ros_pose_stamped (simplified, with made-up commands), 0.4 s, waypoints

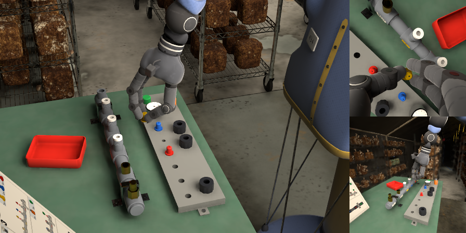R 631 15 112, 36 3 -93, 67 -70 23, 2, tips 0 -14 176, 15 7 176, -15 15 178. Camera 832 1074 862, -21 -79 -58, -97 25 1
pose: {position: {x: 0.6308, y: 0.0146, z: 0.1115}, orientation: {x: 0.907, y: 0.380, z: 0.172, w: 0.057}}
gripper: {position: 0.0025}
thumb: {thumb_x: 0.0000, thumb_y: -0.0142, thumb_z: 0.1756}
index: {index_x: 0.0152, index_y: 0.0071, index_z: 0.1762}
middle: {middle_x: -0.0152, middle_y: 0.0146, middle_z: 0.1778}

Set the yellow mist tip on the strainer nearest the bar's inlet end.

pose: {position: {x: 0.6909, y: 0.0306, z: 0.1219}, orientation: {x: 0.847, y: 0.498, z: 0.185, w: 0.037}}
gripper: {position: 0.0000}
thumb: {thumb_x: 0.0000, thumb_y: -0.0106, thumb_z: 0.1742}
index: {index_x: 0.0152, index_y: 0.0073, index_z: 0.1764}
middle: {middle_x: -0.0152, middle_y: 0.0101, middle_z: 0.1761}
